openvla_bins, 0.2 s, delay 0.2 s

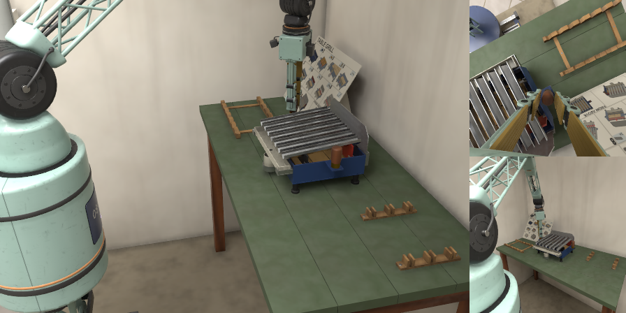R 205 -193 1635, 3 87 49, 39 -46 80, 38. Base. Camera 795, -3 -87 -49

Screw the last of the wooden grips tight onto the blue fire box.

128 128 128 128 128 128 30 128 128 128
